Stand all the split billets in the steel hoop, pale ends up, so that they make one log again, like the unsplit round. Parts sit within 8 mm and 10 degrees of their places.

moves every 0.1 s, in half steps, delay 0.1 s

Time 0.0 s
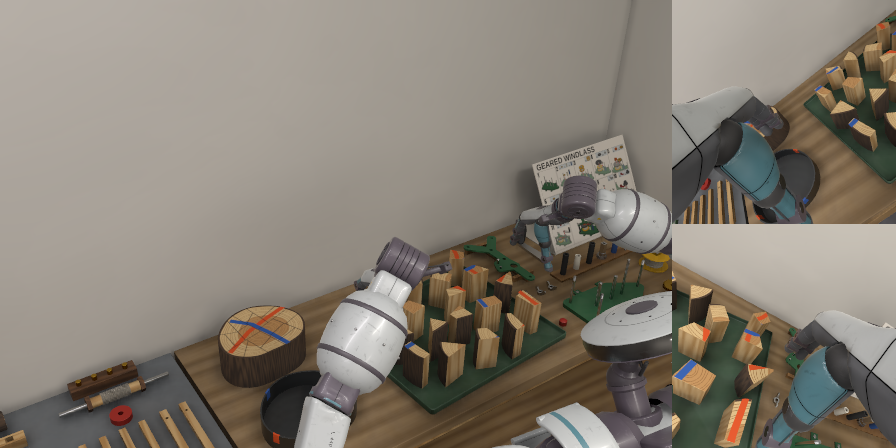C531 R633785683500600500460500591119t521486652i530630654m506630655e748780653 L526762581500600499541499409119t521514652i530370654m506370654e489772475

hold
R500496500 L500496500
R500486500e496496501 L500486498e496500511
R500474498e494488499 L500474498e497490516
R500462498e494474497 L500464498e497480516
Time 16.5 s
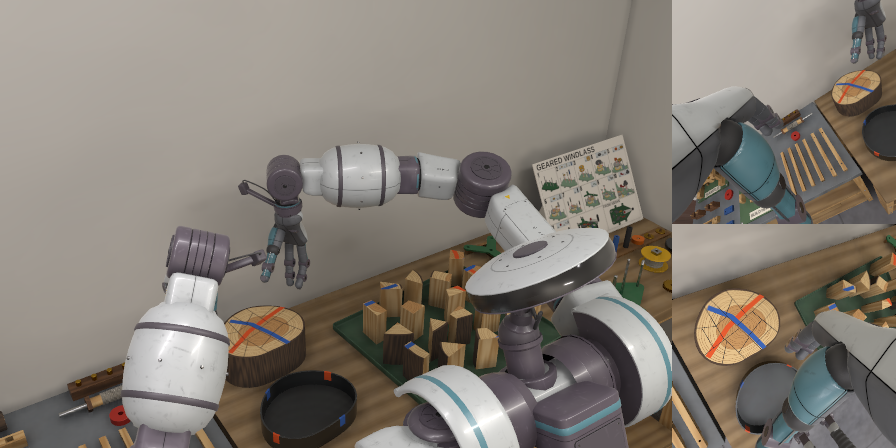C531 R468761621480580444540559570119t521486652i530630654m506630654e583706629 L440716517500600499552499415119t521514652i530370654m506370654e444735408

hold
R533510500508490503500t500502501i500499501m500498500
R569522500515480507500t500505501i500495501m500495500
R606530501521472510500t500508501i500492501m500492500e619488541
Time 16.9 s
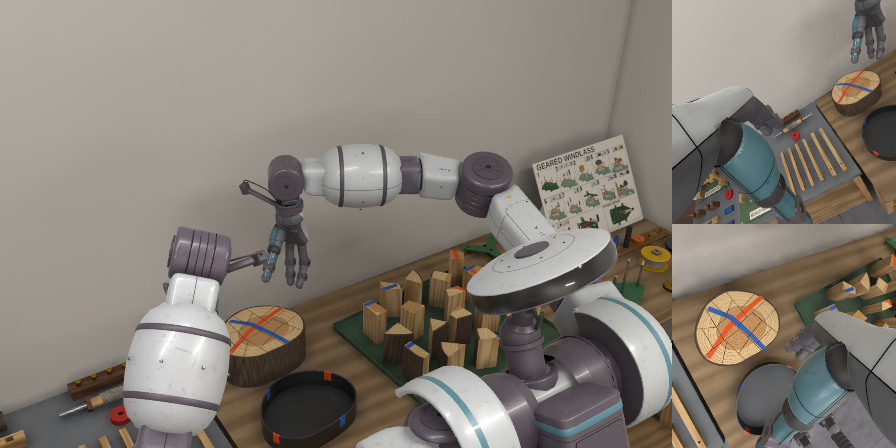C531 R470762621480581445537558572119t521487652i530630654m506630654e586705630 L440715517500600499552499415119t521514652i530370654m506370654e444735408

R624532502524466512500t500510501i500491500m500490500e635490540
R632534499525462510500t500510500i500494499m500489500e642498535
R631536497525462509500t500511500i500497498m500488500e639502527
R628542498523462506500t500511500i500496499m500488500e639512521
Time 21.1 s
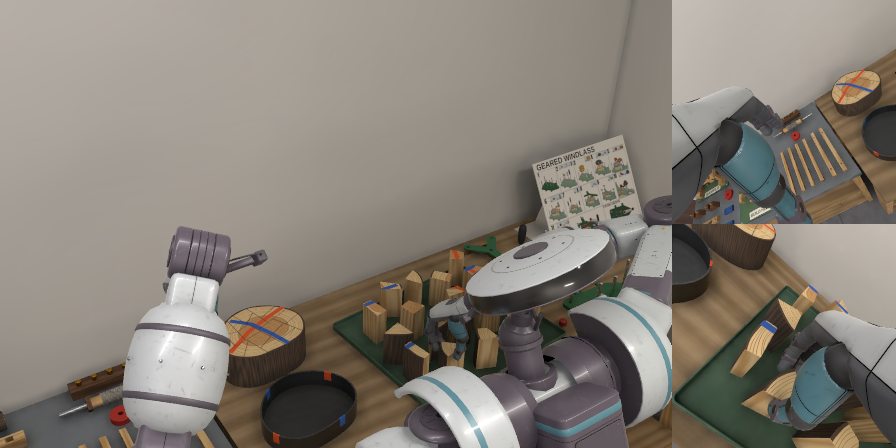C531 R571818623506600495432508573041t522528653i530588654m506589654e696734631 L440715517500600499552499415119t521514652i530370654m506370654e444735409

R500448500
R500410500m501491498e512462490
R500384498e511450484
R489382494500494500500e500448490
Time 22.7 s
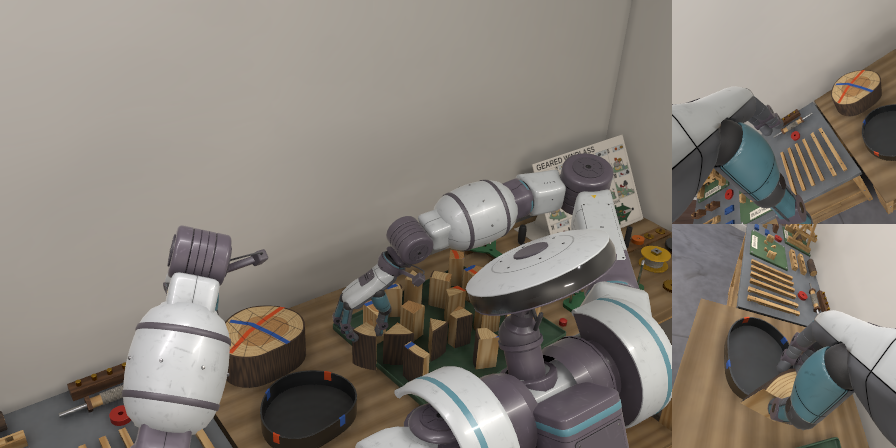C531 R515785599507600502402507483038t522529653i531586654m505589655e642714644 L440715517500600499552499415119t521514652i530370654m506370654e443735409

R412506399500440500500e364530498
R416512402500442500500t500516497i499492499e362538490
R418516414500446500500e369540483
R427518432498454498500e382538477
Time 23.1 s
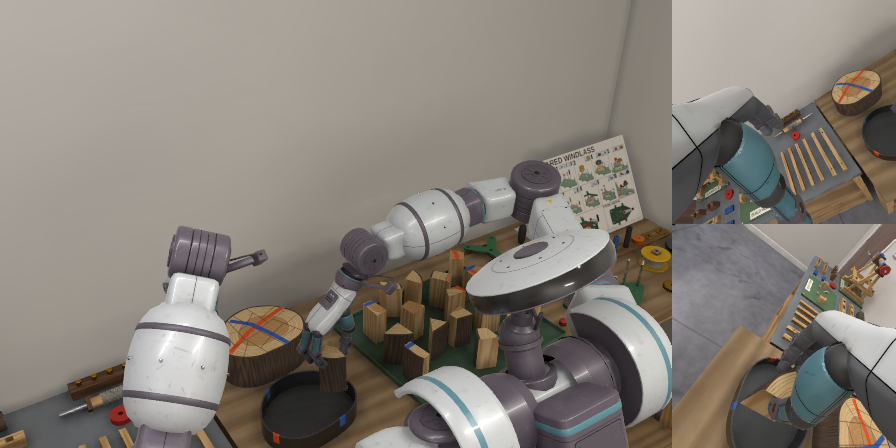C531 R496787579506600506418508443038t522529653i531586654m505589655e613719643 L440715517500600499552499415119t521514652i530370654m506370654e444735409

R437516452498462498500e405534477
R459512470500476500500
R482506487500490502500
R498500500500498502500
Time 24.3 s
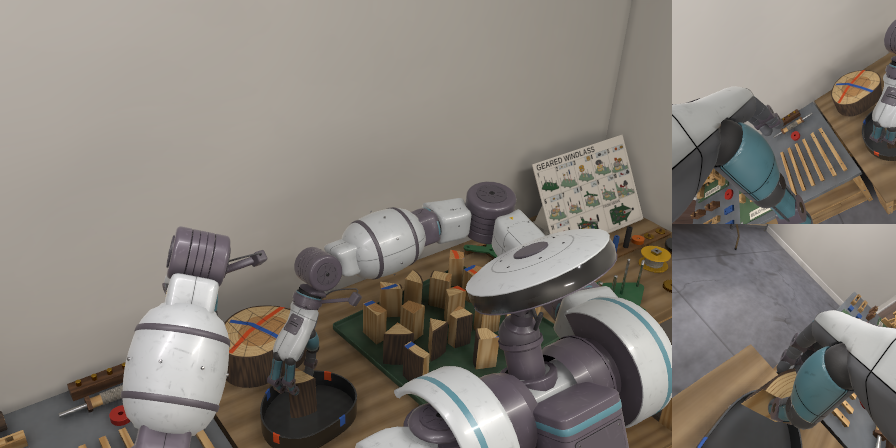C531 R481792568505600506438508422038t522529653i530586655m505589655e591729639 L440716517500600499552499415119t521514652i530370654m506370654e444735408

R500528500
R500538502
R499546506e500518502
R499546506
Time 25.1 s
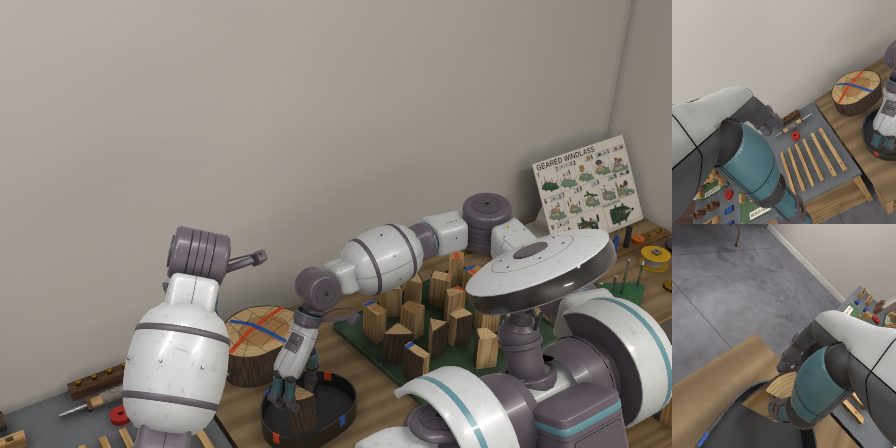C531 R480807570505600506438508422038t522529653i530586655m505589655e590737639 L440715517500600499552499415119t521514652i530370654m506370654e444735409

R503548492
R503542494
R501530496
R500516500
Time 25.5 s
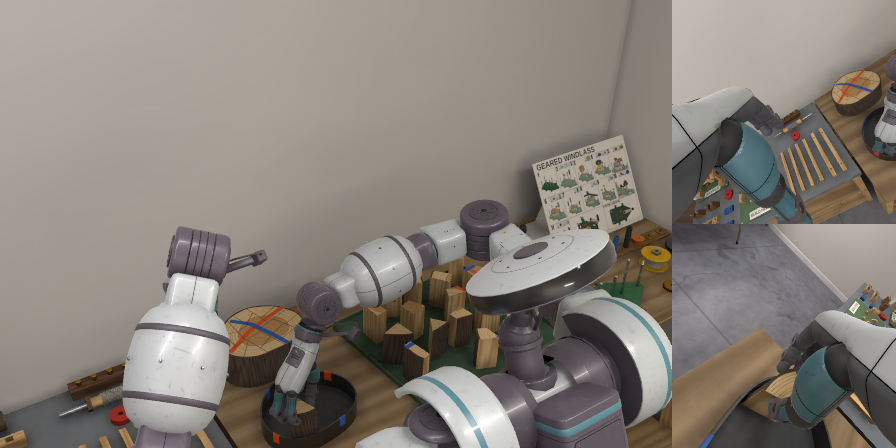C531 R481816568505600506438508422038t522529653i530586655m505589655e589742639 L440715517500600499552499415119t521514652i530370654m506370654e444735409

R500506500
R500506500
hold
hold
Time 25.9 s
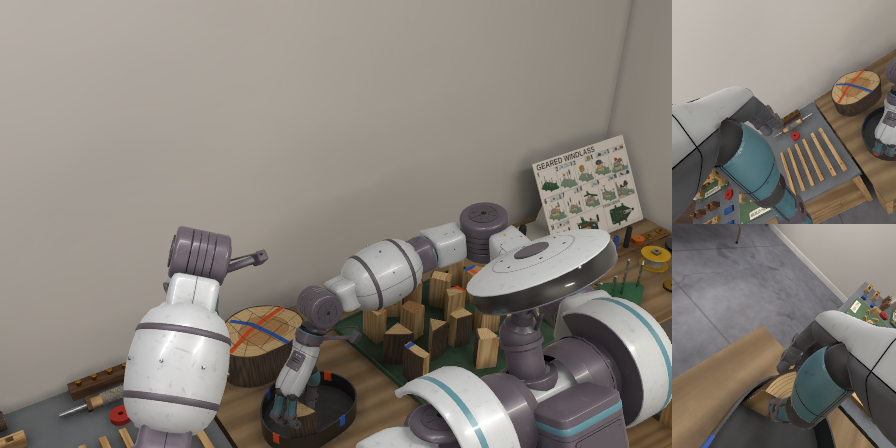C531 R481818568505600506438507422038t522529653i530586654m505588655e589743639 L441715517500600499552499415119t521514652i530370654m506370654e444735409

Rt500508499i499496499m501496499
Rt500501500i500500501m500499500
Rt500499500i500501500m500501500
Ri500501500
Rt500499500i500501500m500502500
Ri500501500
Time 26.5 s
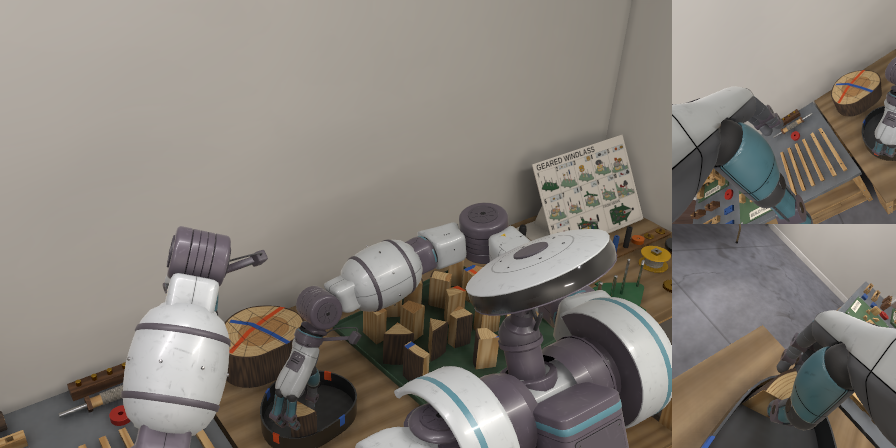C531 R481819568505600506438507422042t522526653i531587655m505590655e589743639 L440715517500600499552499415119t521514652i530370654m506370654e444735409

Rt500496500i500506500m500505500
Rt500492500i499510500m501509500
Rt500493500
Rt500496500i499504500m501503500
Rm500499500
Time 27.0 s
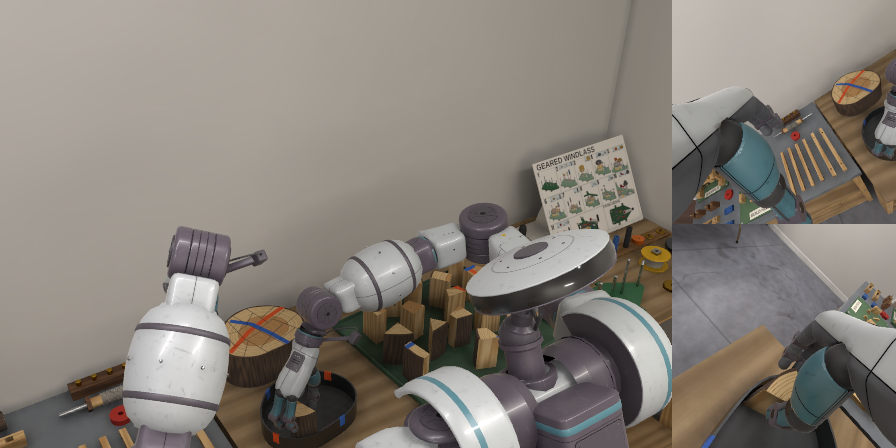C531 R481819568505600506438508422057t521520654i530596655m506598655e589743639 L440715517500600499552499415119t521514652i530370654m506370654e444735409

hold
Rt500501500m500498500
hold
R500482500
R500450500e504468501
R515422509500496500500e517458505
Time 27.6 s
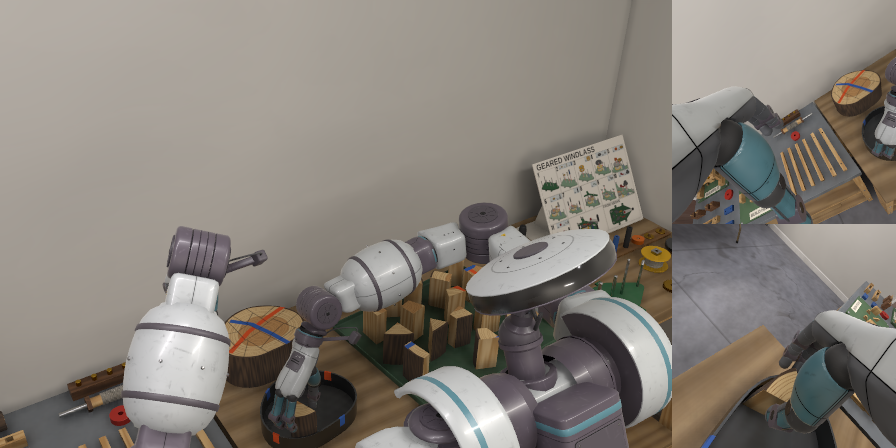C531 R481818568505600506438508422056t521520653i530597655m506596655e589743639 L440715517500600499552499415119t521514652i530370654m506370654e444735409

R539410523498486500500e542464514
R570430541498480500500e567484522
R595462558496478499500e594506529
R612492567496478497500e609522529
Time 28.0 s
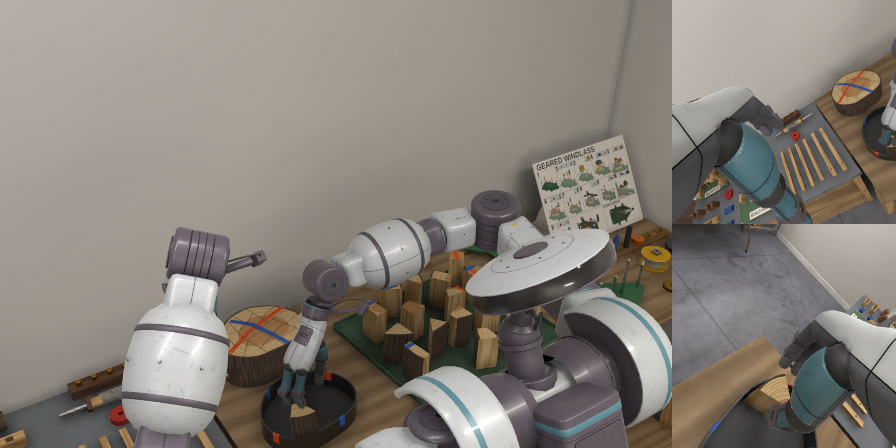C531 R488801573504600506445507417056t521520653i530597655m506596655e598735642 L440715516500600500552499415119t521514652i530370654m506370654e444735408

R616500569496478497500e612524524
R616502567496476497500e611522518
R616502567496476497500e610520511
R616502567496476497500e610516507
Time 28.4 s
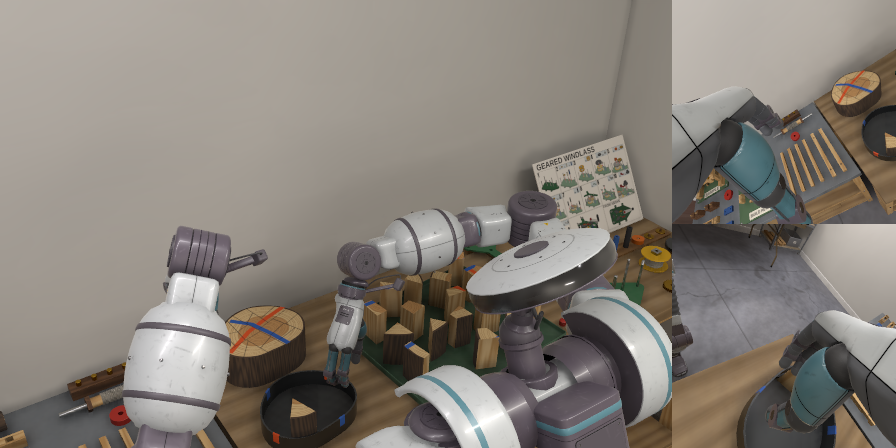C531 R511800586503600504459505409056t521520653i530597655m506596655e621740647 L440715517500600499552499415119t521514652i530370654m506370654e444735408

R616502567496478497500e608512501
R616502569498478498500e609512495
R616500569498478498500e603508490
R616504567496476497500e598508487
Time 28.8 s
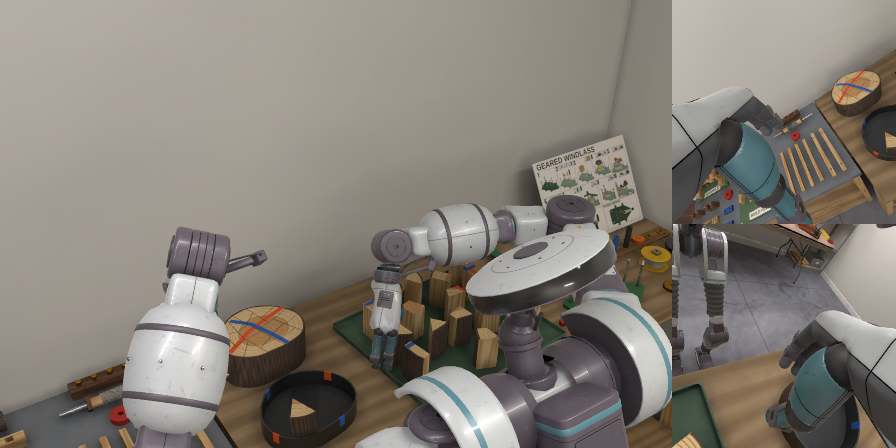C531 R532800598502600502472503404056t521520653i530597655m506596655e645743647 L440715517501600499552499415119t521514652i530370654m506370654e444735408

R616504567496476497500e595506482
R614500569498476498500e589502479
R616502567498478498500e588500475
R616506567498478498500e586502473
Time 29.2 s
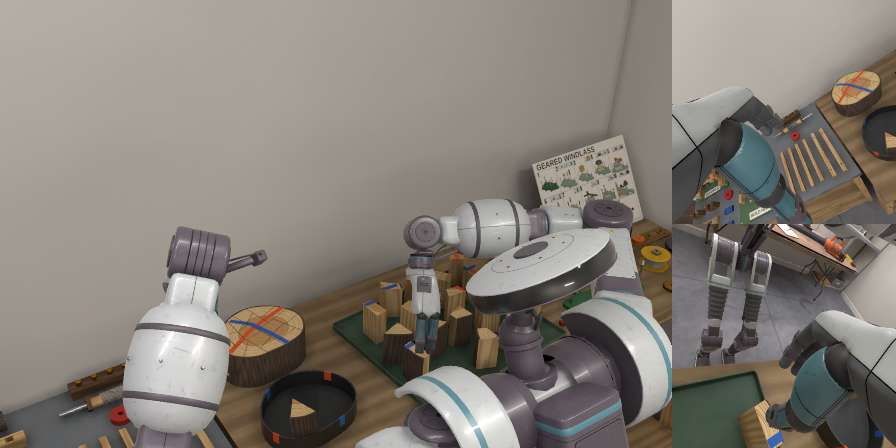C531 R558800614501600501491501400056t521520653i530597655m506596655e666744644 L440715517500600499552499415119t521514652i530370654m506370654e444735408

R616506569498478498500e578500471
R610510566498478498500e568504472
R601510561498478498500e562502472
R586510552500482498500e549500476
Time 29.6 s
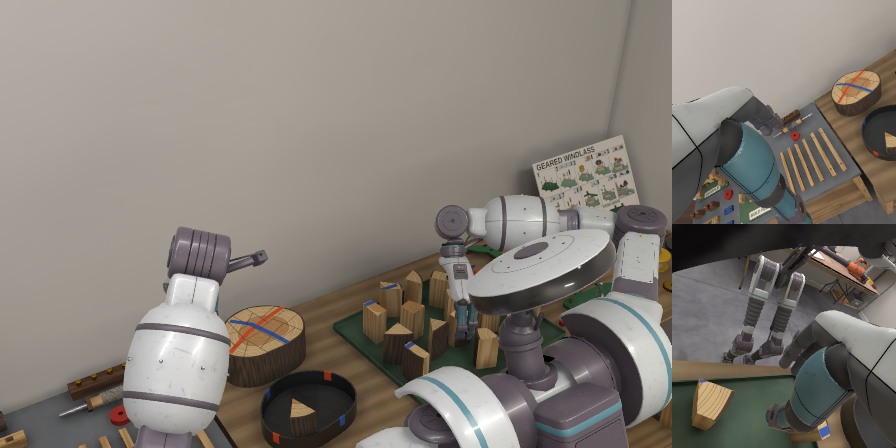C531 R582801628500600499506499400056t521520653i530597655m506596655e683745638 L440715517500600499552499415119t521514652i530370654m506370654e444735408

R570512541500486498500e538502480
R546508526500490498500
R522506512
hold
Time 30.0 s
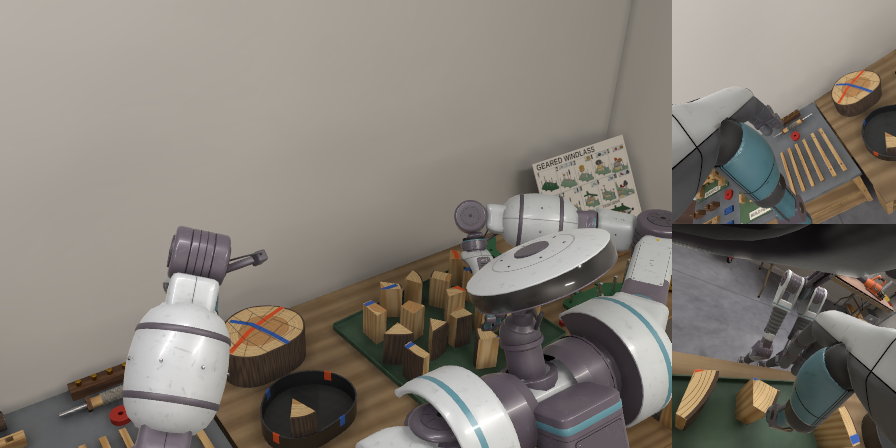C531 R597802636500600498517498401056t521520653i530597655m506596655e692745633 L440715517500600499552499415119t521514652i530370654m506370654e444735408

hold
hold
R500520500
R500542500
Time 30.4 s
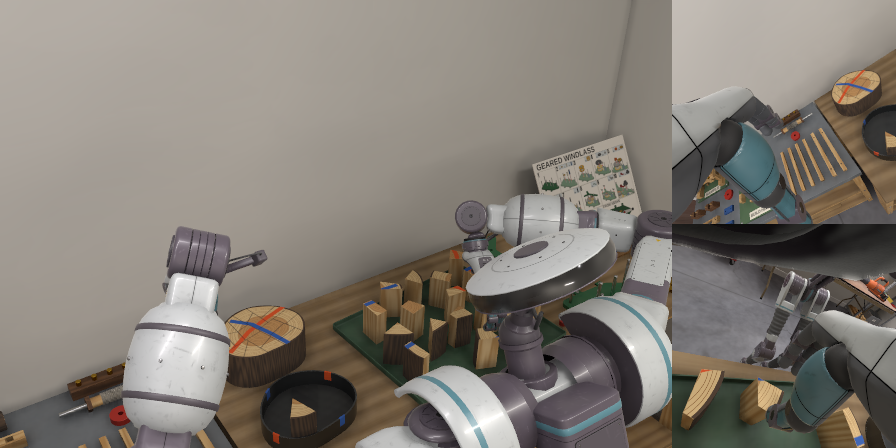C531 R597803637501600498517498402056t521520653i529597655m506596655e692745633 L440715517500600499552499415119t521514652i530370654m506370654e444735408

R502554500
R502550500498502500500
R500542500
R500532500500500500500e498504502
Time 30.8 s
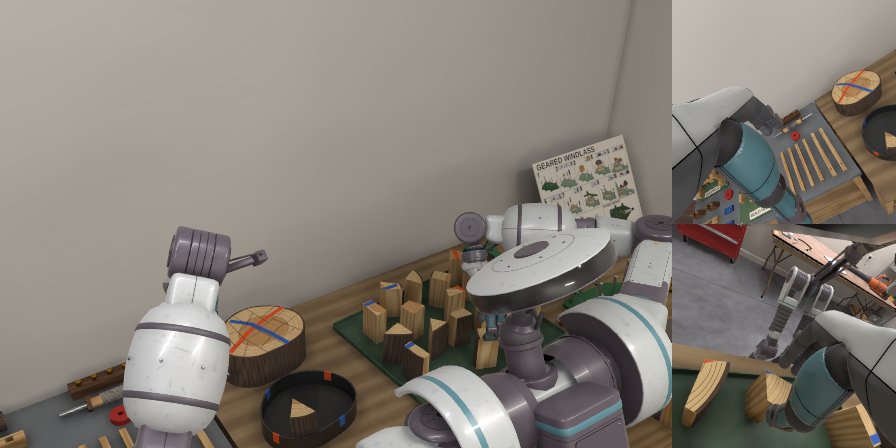C531 R598812637501600498517498401056t521520653i529597655m506596655e692749633 L440715517500600499552499415119t521514652i530370654m506370654e444735408

R500516500
hold
R500500498
hold
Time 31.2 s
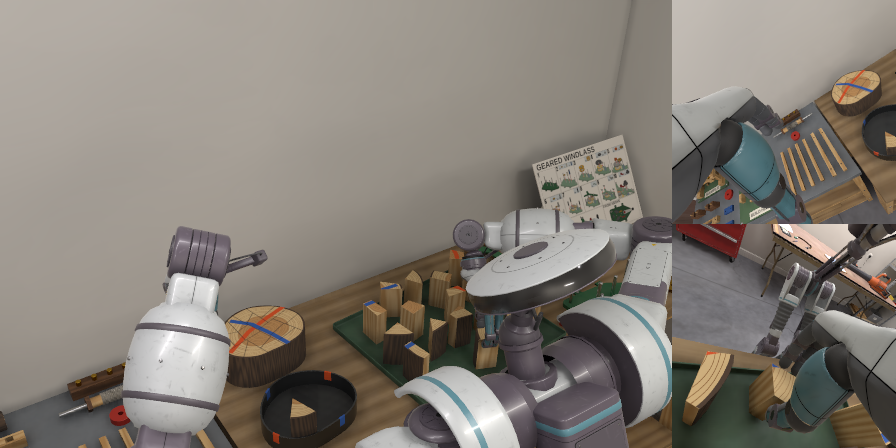C531 R598816637502600498517498401056t521520653i529597655m506596655e691749634 L440715517500600499552499415119t521514652i530370654m506370654e444735409

hold
hold
Rt500504500i500496500m500496500
Rt500505500i500494500m500495500
Rt500505500m500495500
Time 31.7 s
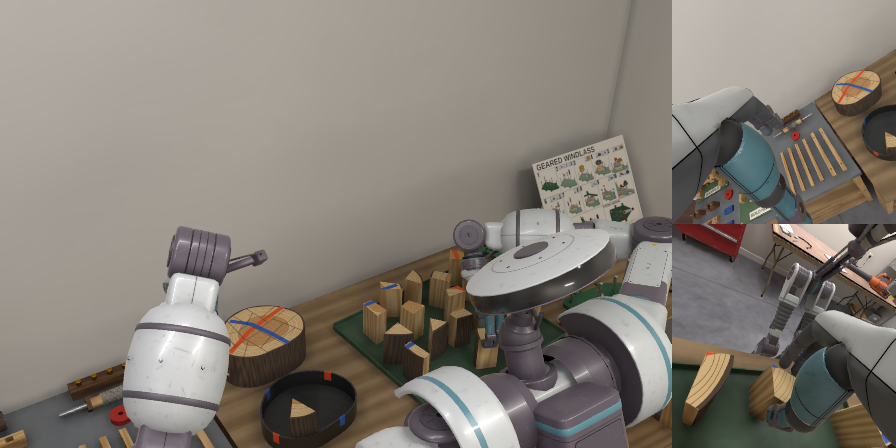C531 R598816637501600498517498401055t521520654i529596655m506596655e692749634 L440715517500600499552499415119t521514652i530370654m506370654e444735409

Rt500505500i500494500m500495500
Rt500504500i500494500m500495500
Rt500504500i500494500m500495500
Rt500500499i500499500m500495500
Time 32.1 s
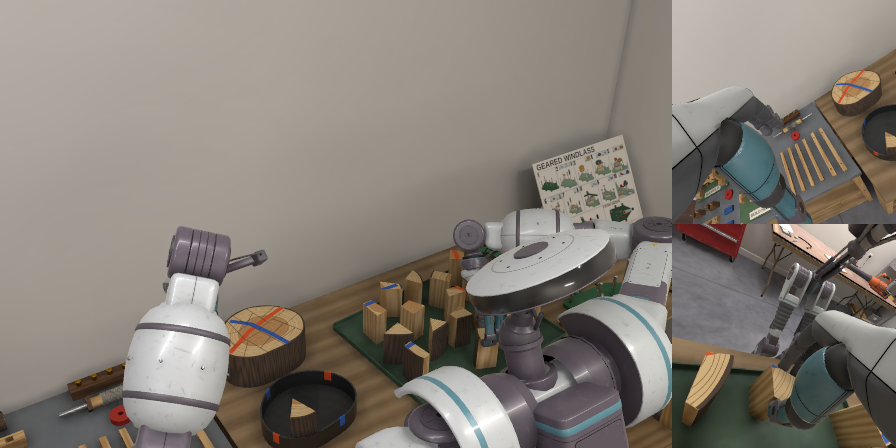C531 R598816637501600498517498401042t522526654i529589655m506589655e692750634 L440715517500600499552499415119t521514652i530370654m506370654e444735409

Rt500505499i500497499m500499499
Rt501512498i500493498m500498499
Rt501519496i500489497m500496498
R500482500t501519496i500489497
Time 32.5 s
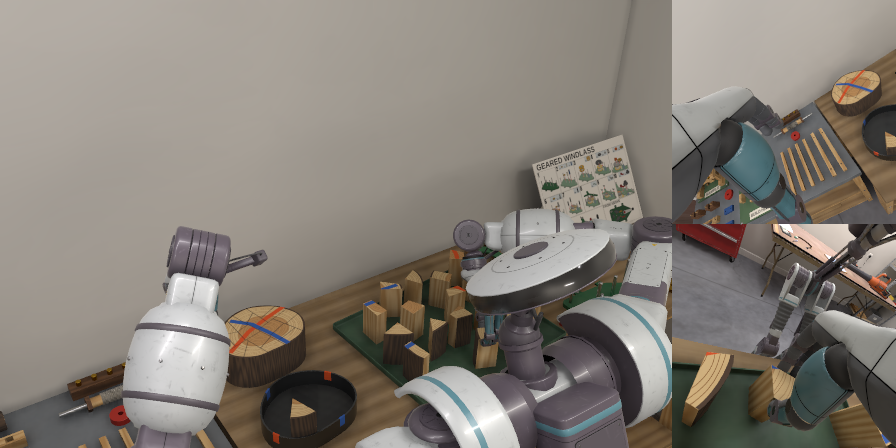C531 R598817637501600498517498401040t522527653i529586655m506587654e692750634 L440715517500600499552499415119t521514652i530370654m506370654e444735409

R500450500i500488497m500494498
R500414500
R500388500e504462499
R484382497500504500500e493458505
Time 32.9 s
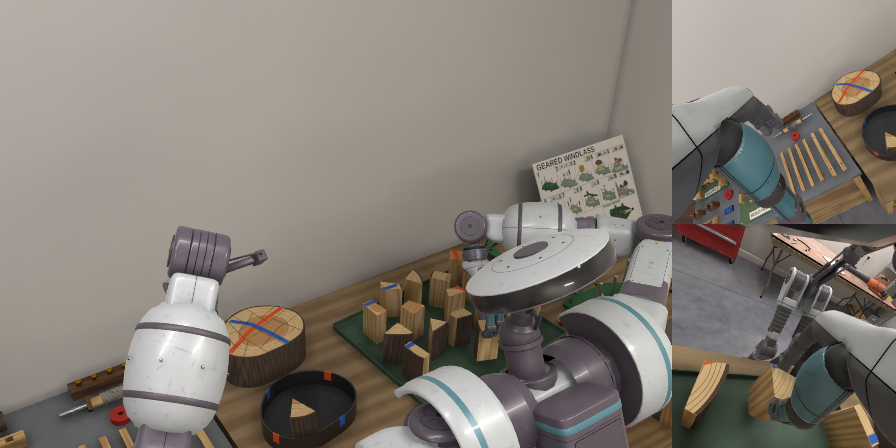C531 R598807637501600498517498401038t521528653i530586654m506587654e692747633 L440715517500600499552499415119t521514652i530370654m506370654e444735409

R459394491500508500500e471462515
R426426483500514498500e446476527
R394462477500520500500e427484534
R377490472498522500500e412492537
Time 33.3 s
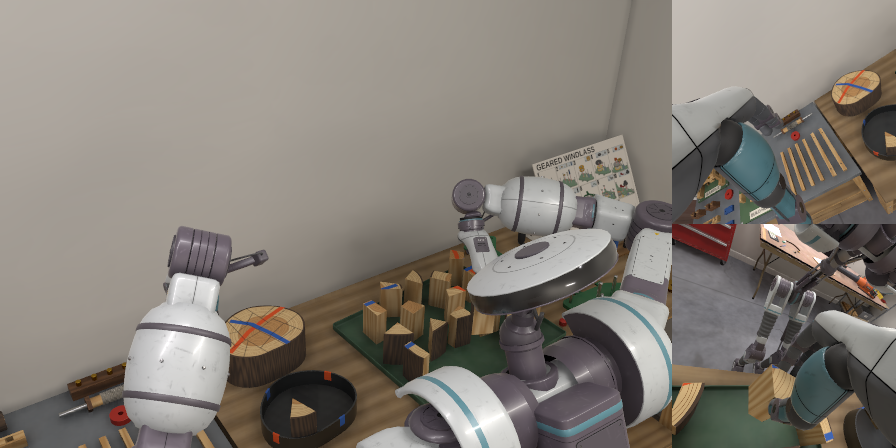C531 R590786635501600499511499401038t521528653i530586654m506587654e687739636 L441715517500600499552499415119t521514652i530370654m506370654e444735409

R373498471500524500500e409496534
R373502469500524502500e407496530
R373500469499524504500e412496525
R373500469500524502500e409496522
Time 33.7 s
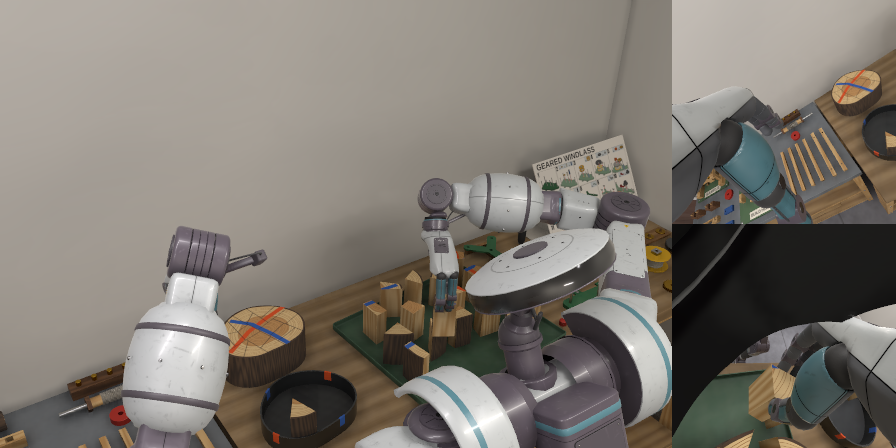C531 R564784629502600498495498400038t521528653i530586654m506587654e668738643 L440715517500600499552499415119t521514652i530370654m506370654e444735409

R373502469500524502500e407494518
R371504469502524502500e408494514
R371502471501522504500e407494510
R373502469499522504500e401500507
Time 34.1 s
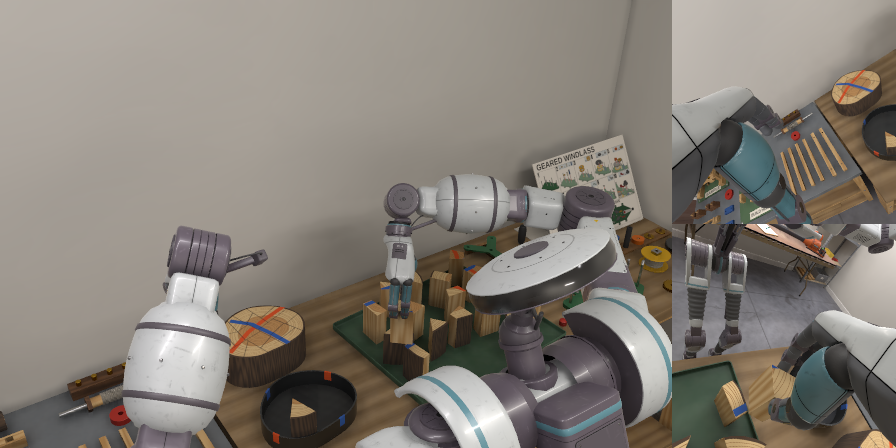C531 R538784623502600498478499403038t521528653i530586654m506587654e648736647 L440715517500600499552499415119t521514652i530370654m506370654e444735409

R373500471499524504500e406494502
R373504469502524502500e405492497
R373502469502524502500e402492493
R373506469502524502500e404496489
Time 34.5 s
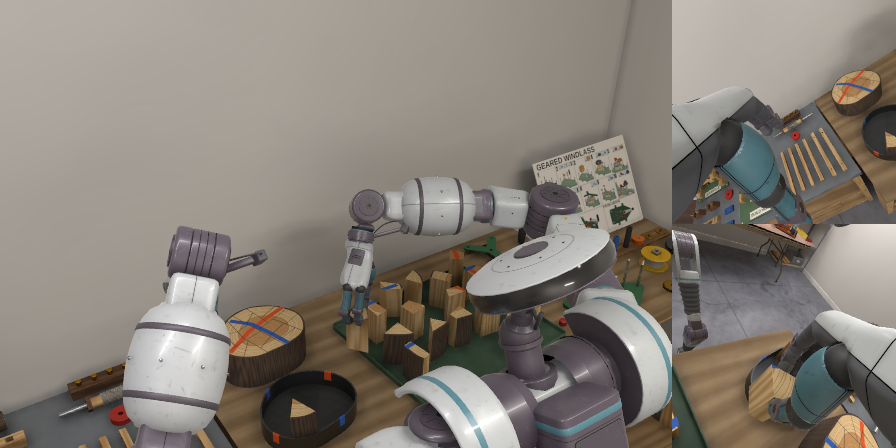C531 R512784617501600498462499407038t521528653i530586654m506587654e627735647 L440715517500600499552499415119t521514652i530370654m506370654e444735409

R373510471501524504500e403496485
R379514472501522504500e406498481
R389516474502520502500e414500479
R406516479502518502500e429500479
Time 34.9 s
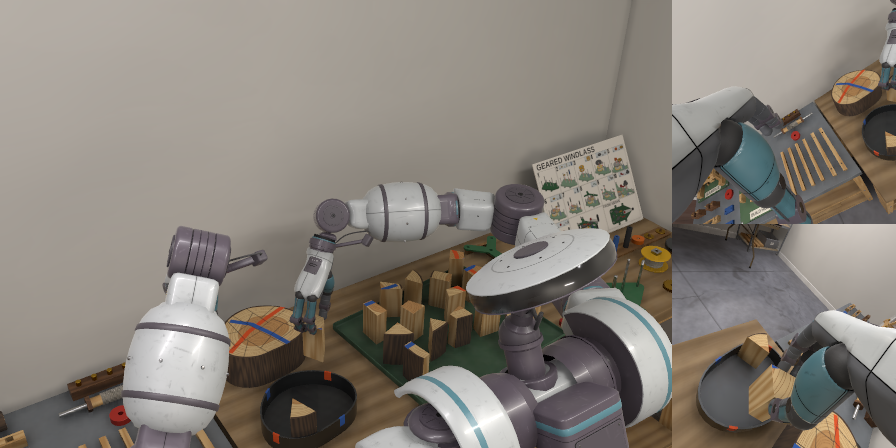C531 R486786610501600498448499415038t521528653i530586654m506587654e606734644 L440715517500600499552499415119t521514652i530370654m506370654e444735409

R426516483502516502500e444502482 Le500504502
R451510489501510504500e463504489
R478508496e489502496
hold
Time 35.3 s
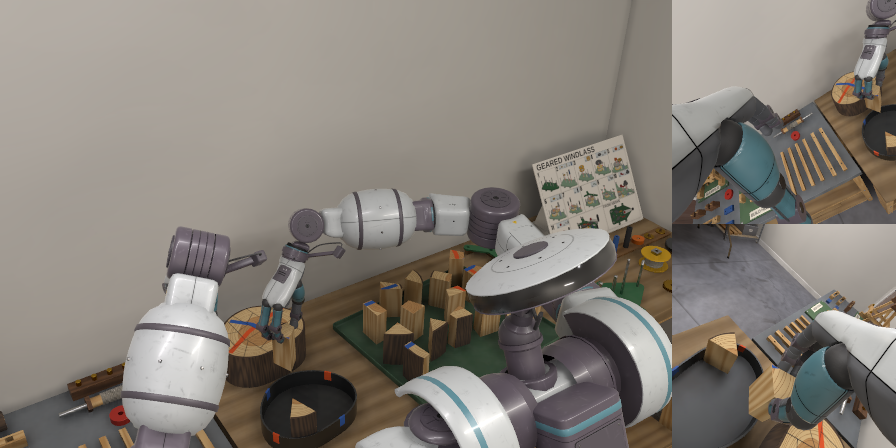C531 R470789606501600498439499421038t521528653i530586654m506587654e593734640 L440716517500600499552499415119t521514652i530370654m506370654e443736409

hold
hold
hold
R498506498
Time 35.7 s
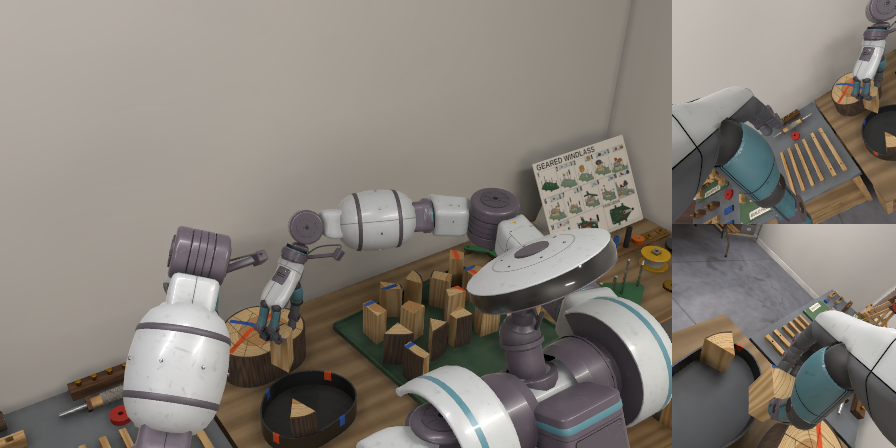C531 R470789606499600499439499421038t521528653i530586654m506587654e594734640 L441715517500600499552499415119t521514652i530370654m506370654e444735409

R499514496500500498500
R501516496
R500512500
R500518500
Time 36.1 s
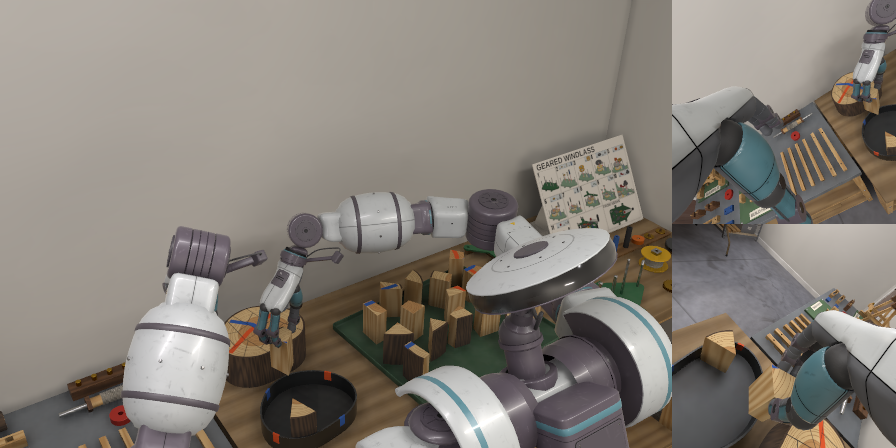C531 R469791606500600499439499421038t521528653i530586654m506587654e593735640 L440715517500600499552499415119t521514652i530370654m506370654e444735409

R500528500
R502540498t503518496
R505546497e502522502
R505546497500498500500e502520502
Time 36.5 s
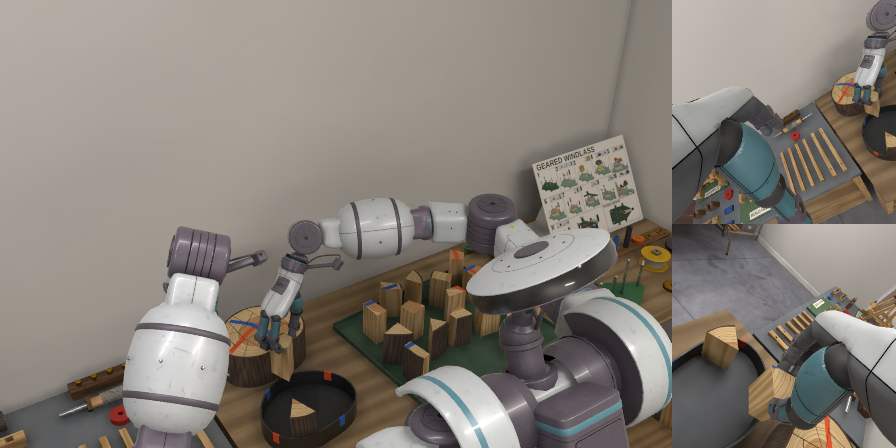C531 R470797606500600499439499421038t521528653i530586654m506587654e593738640 L440715517500600499552499415119t521514652i530370654m506370654e444735409

R505542497e500520502
R502538498e500520500
R500536500e498518500
R497542504e496522497
